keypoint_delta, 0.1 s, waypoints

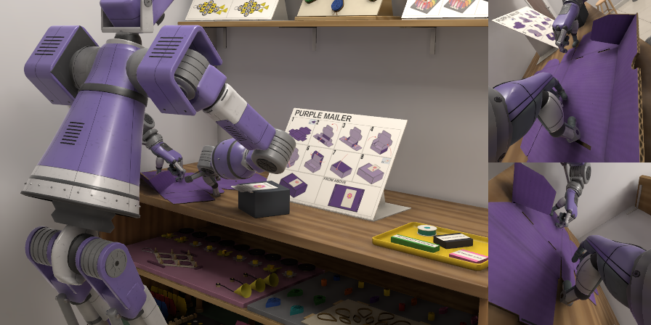R -98 512 2135, 23 85 46, -32 -38 87, 28, tips 16 16 108, 16 75 108, 7 44 74, -10 41 66. L -251 524 2296, 7 100 5, -90 4 44, 26, tips 16 -18 106, 16 -75 107, 7 -43 74, -10 -41 66. Base. Camera 524, 0 19 98, 100 0 0

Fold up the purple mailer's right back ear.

R497501494503487527508483516t501503499i500500500m500500500r500500500 L497513501499501497507499493t500503502i500500500m500500500r500499499 B500500500
